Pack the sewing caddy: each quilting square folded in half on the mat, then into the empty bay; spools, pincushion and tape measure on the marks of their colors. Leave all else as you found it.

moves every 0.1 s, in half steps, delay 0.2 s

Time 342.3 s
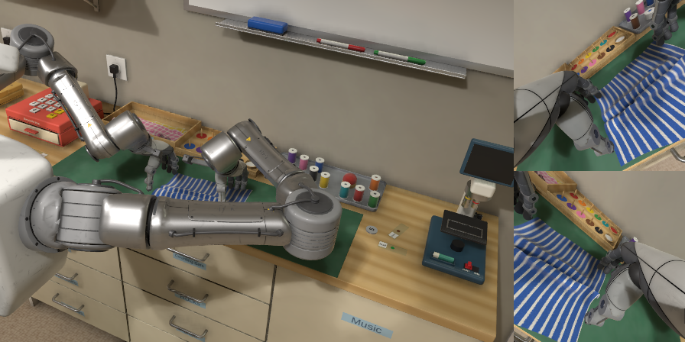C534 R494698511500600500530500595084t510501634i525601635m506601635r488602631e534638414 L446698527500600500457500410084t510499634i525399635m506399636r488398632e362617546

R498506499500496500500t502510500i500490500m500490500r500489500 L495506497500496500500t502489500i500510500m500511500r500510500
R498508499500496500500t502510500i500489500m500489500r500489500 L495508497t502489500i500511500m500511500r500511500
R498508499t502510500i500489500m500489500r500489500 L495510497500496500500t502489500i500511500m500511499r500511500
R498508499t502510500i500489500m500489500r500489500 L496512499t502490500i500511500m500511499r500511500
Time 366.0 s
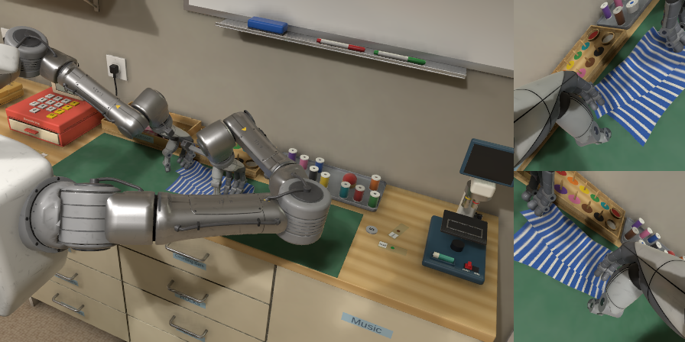C534 R490703517492599485549517586045t514520634i525581635m506582635r489582631e531643430 L453703550488599488432483429045t514480634i525418636m507419635r489418631e357619548

R498514499 L498514499
R498510499 L498512499
R498506499 L498506499
L498502499
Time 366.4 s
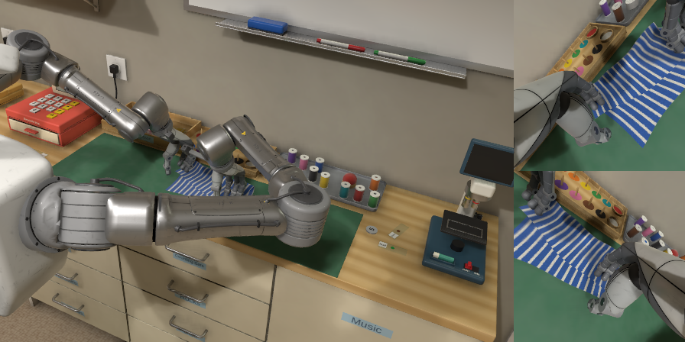C534 R490707516492599485549517586045t514520634i525581635m506582635r489582631e531645430 L453706550488599488432483429045t514480634i525419636m507419635r489418631e357622548

hold
hold
R499500498 L497502495500498500500
R501500496 L496502491498496501500
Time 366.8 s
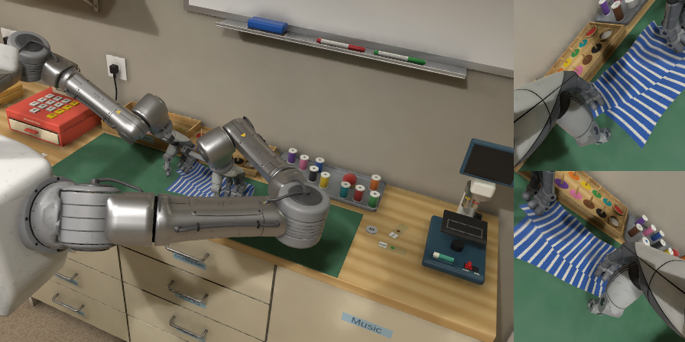C534 R490707517492599485549517586045t514520634i525581635m506581635r489582631e531645430 L453706550488599488432483429045t514480634i525419636m507419635r489418631e357622548

R502500493i500501500 L496502486499494502500
R504500491 L497502482501494502500
R503500489 L496502478500492500500i500501499
R503500489498498501500 L496502476498490501500
